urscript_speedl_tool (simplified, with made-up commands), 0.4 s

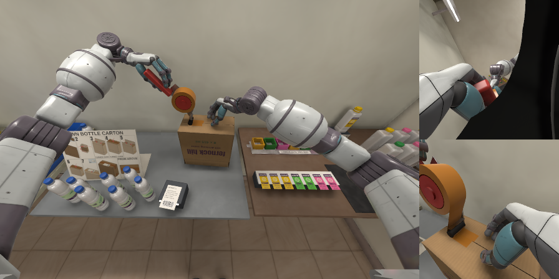R 16 450 584, -50 86 -2, -17 -8 98, 34, tips 23 32 153, 33 87 155, 10 85 152. L -208 274 602, 48 84 -23, -85 51 8, 16, tips 22 -41 153, 33 -78 154, 9 -78 153. Base. Head 0 46. Camera 1532, 0 71 70, 100 0 0

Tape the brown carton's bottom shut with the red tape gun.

right: speedl(in_tool([0.028, 0.001, -0.049, 0.00, -0.03, -0.02]), a=5)
right: rq_move(171)
right: set_thumb([0.000, 0.000, 0.000])
right: set_index([0.000, 0.000, 0.000])
right: set_middle([0.000, 0.000, 0.000])
left: speedl(in_tool([0.000, 0.000, 0.000, 0.00, 0.00, 0.00]), a=5)
left: rq_move(252)
left: set_thumb([0.000, 0.000, 0.000])
left: set_index([0.000, 0.000, 0.000])
left: set_middle([0.000, 0.000, 0.000])
set_base([0.000, 0.000, 0.000])
set_head([0.00, 0.00])
